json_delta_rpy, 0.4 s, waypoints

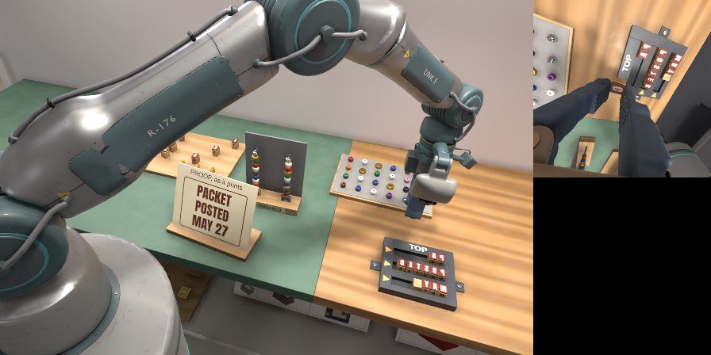R 323 -612 113, -12 4 -99, -95 28 13, 19. Base. Camera -249 -298 686, 76 0 -65, 2 -100 2

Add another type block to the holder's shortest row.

{"arm": {"position": {"x": -53.7, "y": -16.6, "z": -48.0}, "rotation": {"roll": 0.0, "pitch": 0.8, "yaw": 0.0}, "grip": 0.17}, "base": {"forward": 0.1, "left": -0.2, "turn_left": 0.0}}
